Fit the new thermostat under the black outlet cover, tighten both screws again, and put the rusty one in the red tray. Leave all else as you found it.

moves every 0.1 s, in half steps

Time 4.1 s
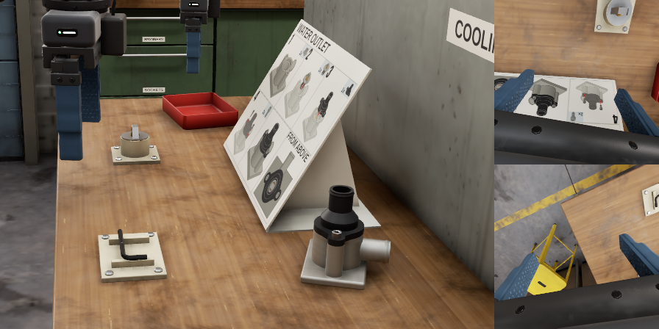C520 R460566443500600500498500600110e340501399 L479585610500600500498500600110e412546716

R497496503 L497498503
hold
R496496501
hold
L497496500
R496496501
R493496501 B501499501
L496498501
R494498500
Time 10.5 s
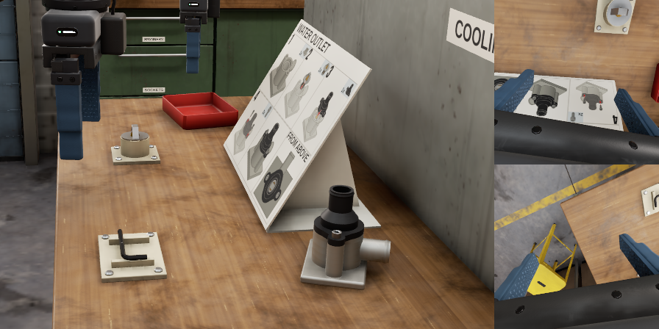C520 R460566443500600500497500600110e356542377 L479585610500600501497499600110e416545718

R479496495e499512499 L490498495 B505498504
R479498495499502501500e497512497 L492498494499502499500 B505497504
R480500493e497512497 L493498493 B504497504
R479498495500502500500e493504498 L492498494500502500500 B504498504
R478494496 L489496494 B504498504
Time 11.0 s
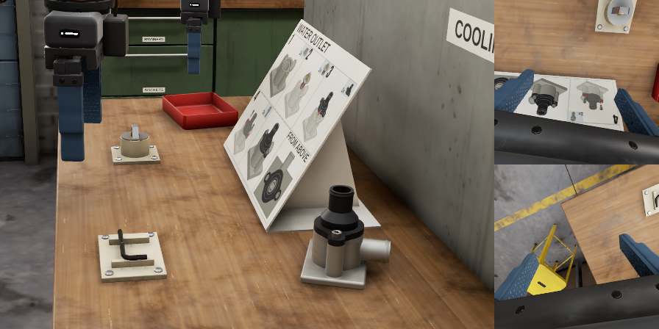C520 R460566443499600500497500600110e357540376 L480585609500600500497500600110e417545718

R479496498499502499500 L489496497500502500500e508494490 B504498504
R483498496 L492498497500502500500 B504498504
R483496496500502500500 L493496495 B504498504
R483498496 L492498494500502500500 B504498504
R482496495 L492496494 B504498504
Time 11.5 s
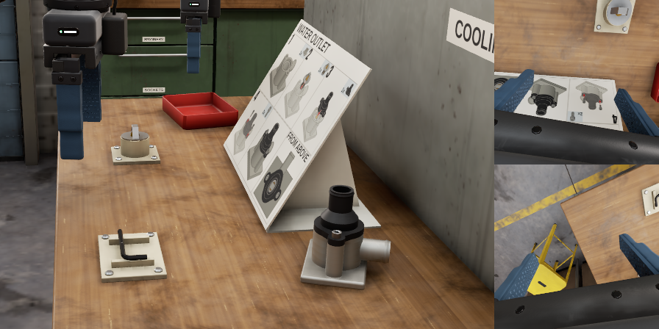C520 R460566443500600500498500600110e355534377 L479585610500600501498499600110e417544719

R482496495500502500500 L492496497 B504498504
R482496495 L492496497500502500500 B503498504
R482496498 L492498497 B503498504
R482496498 L490498495 B504498504
R483498496500502500500 L493498495499502499500 B504498503
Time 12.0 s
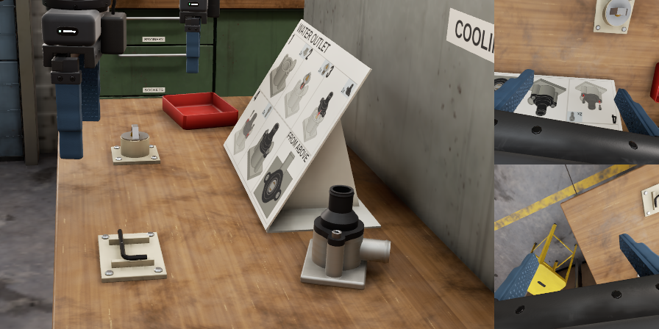C520 R460565443500600500497500600110e354530377 L479585610500600501497499600110e418544719

R486498497 L493498495 B503498503
R485496498 L492498497 B503498503
R483496496 L492496497 B503498504
R483496496500502500500 L493496495500502500500 B503498503
R486496497 L492498497 B503498503
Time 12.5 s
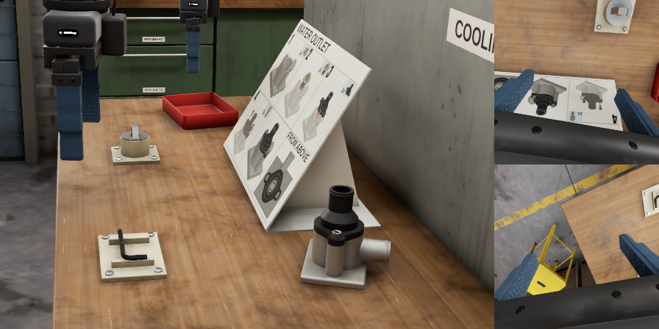C520 R460566443500600500497500600110e353527378 L479585610500600500497500600110e418544719

R486496497 L492498497 B504499503
R487496498 L494498497 B503499503
R486496499499502499500 L494498497500502500500 B503498503
R485496498 L492496497 B503498503
R486498497 L492496497 B503499503
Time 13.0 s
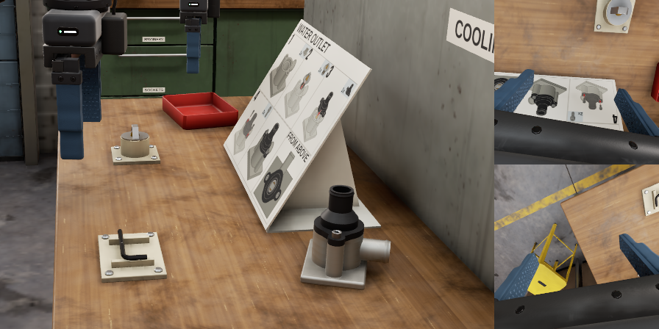C520 R460566443500600500497500600110e352525378 L479585610500600501498499600110e419544719

R487498498 L494498497 B502499502
R489496499500502500500 L496498498 B502498502
R487494498 L494498497500502500500 B502499503
R489496497 L494498497 B502499503
R489496499 L493498498 B502499502
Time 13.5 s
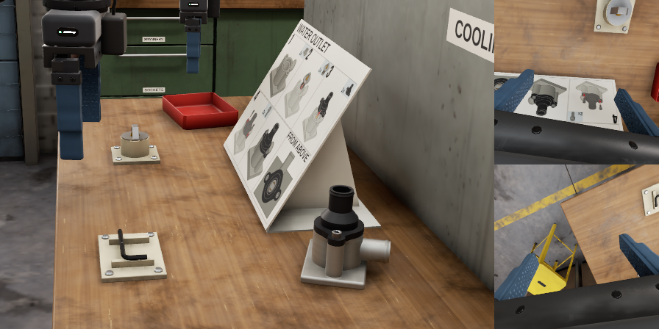C520 R460565443500600500497500600110e352523379 L479585610500600501498499600110e419544720

R489498499 B502499502
R490498498 L493496498 B502499502
R490496498500502500500 B502499502
R492496500 L496498498500502500500 B502499501
R492496500 L496498498 B502499501
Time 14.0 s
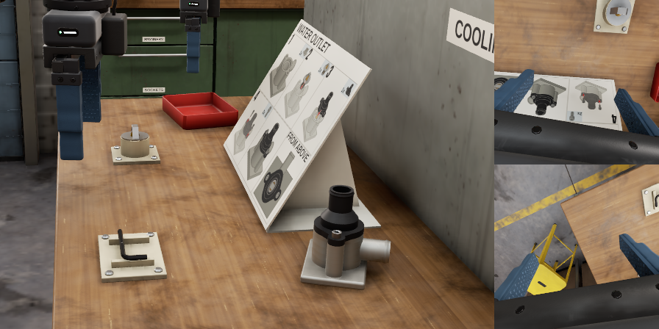C520 R460566443500600500498500600110e351522379 L479585610500600501498499600110e419544720

R492496500 L496498498 B501499502
R492496500 L494496500 B501499502
L494498500
R493498501 L494498500 B501500501
R493498501 B501500501
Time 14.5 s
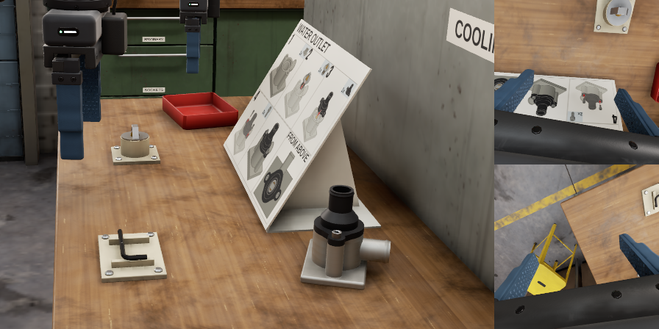C520 R460566443500600500497500600110e351522379 L479585610500600501497499600110e419544720

R493496501 L497496500
R494496500 B501499501
hold
L496498501
R496496501 L496498501
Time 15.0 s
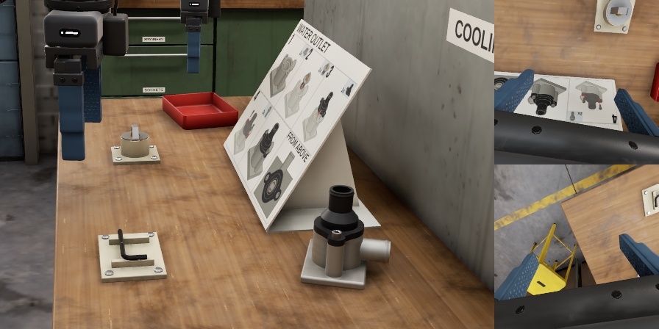C520 R460566443500600500497500600110e351521379 L479585610500600501497499600110e419544720

hold
hold
R496496501500502500500
hold
hold
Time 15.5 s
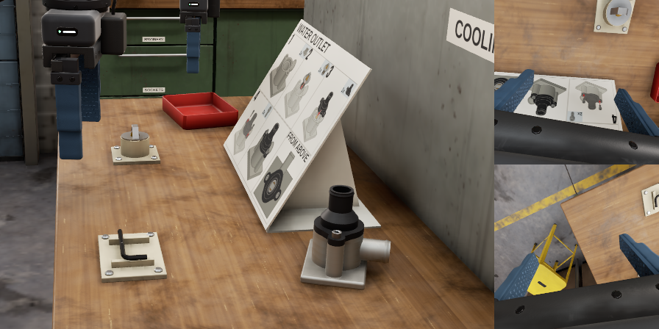C520 R460565443500600500498500600110e351521379 L479585610500600501497499600110e419544720

hold
R508496506507500499460 L491508470500484500460
R519496512516500499460 L483520437500466500460
R528498513521502500460 L481528411500456500460
R532498514524502500460 L480530404500452500471
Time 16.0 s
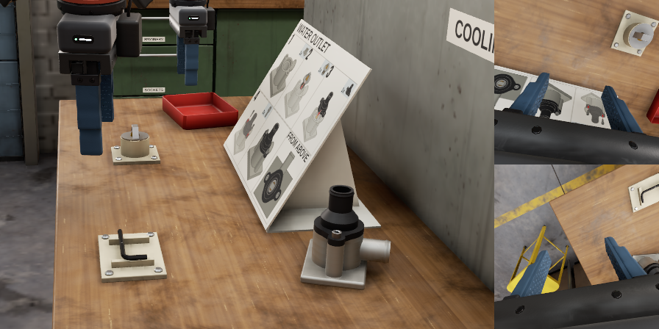C520 R465565445500599512499488599063e354524378 L477590596500600501473499596070e426544713

R532496517524500500460 L476532400499448499500e556498430
R530494518523500498470 L475534401499448499500e556498425
R530494518523502498500 L476532400499448499500e556500419
R529494517524502500500 L476532403499448499500e555506415
R530494518524502500500 L476532400499448499500e552506415
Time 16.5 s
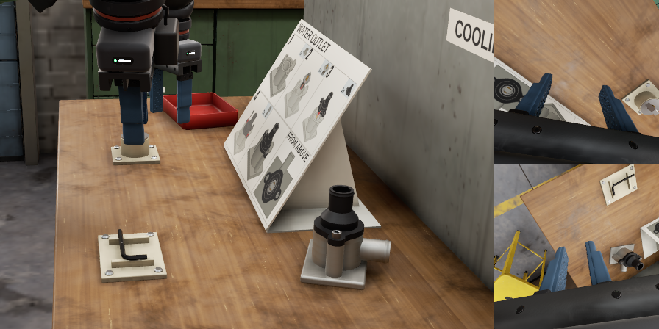C520 R474565449500594533499467594026e360532376 L471599569500600501432499573064e440543693

R530494516523502498500 L478532401497448500500e549506409
R530494516524500500500 L478532398499448501500
R530492516524500500500 L476532400500448500500
R532494517524502500500 L476532397499448499500
R532494517524502500500 L476534400499448499500
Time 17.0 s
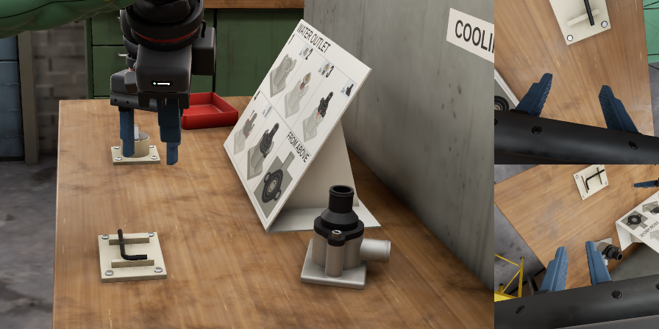C520 R483564453501585552501448585026e367538375 L466609542500600501406500533064e451544670

R532492517524502500500 L476532400499448499500
R529492517523500498500 L478530401499448499500
R526492514521500500500 L477530407497450500500
R523492514518502499500 L480526418497456500500
R521492511516502499500 L485520436499466499500
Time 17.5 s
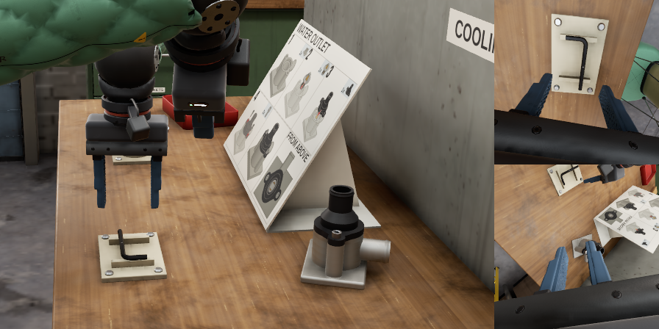C520 R491563456501574568501432574026e373544375 L461617518500600500400500490064e457547645

R515494511513500499500 L488512454499476499500
R507496507 L493506477500486500500
hold
hold
hold
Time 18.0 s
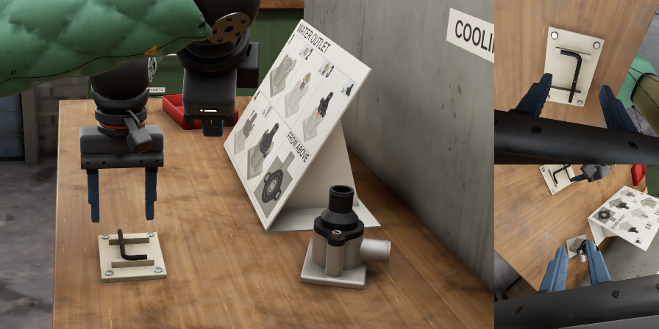C520 R493563457501571571501429571026e375545375 L460619513500600500402500482064e458547639

hold
L497496500
R497496500
R496494501 L496494501
L494494503
hold
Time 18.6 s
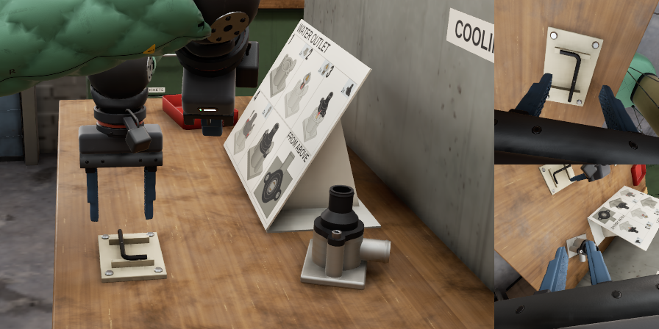C520 R492563457501571571501429571026e374545375 L459618513500600500402500482064e458547638

hold
hold
L493516522499500499460
L490538542499498499500
L491550541
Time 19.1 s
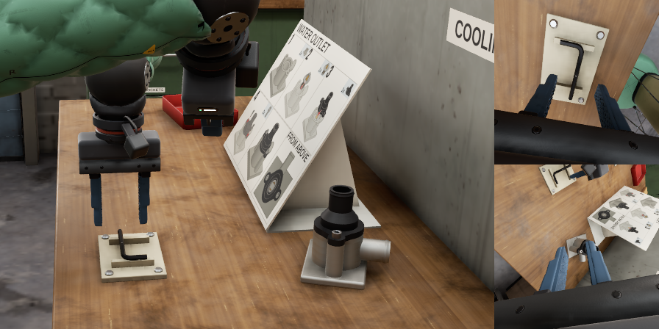C520 R492563457501571571501429571026e375545375 L458624518500600500402500481041e458549643

L493554525e503532506
L495544510e503524494
L496530501
L496516498
hold
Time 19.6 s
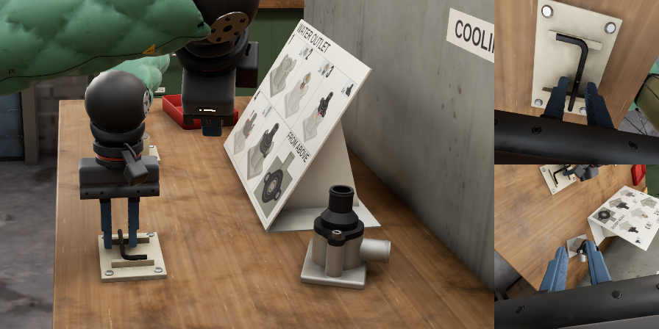C520 R492563456501571571501429571026e374545375 L458633520500600500402500481024e458554644

hold
L498496504500500500475
hold
hold
hold
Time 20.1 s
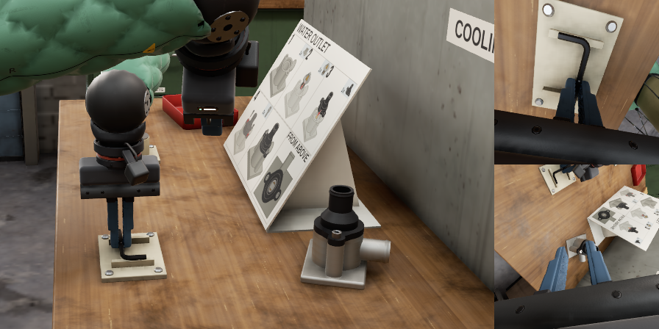C520 R492563457501571571501429571026e374545375 L458633520500600500402500481006e458554645

R496496501
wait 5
L499498501
hold
hold
L499468501
L503438497497500500500
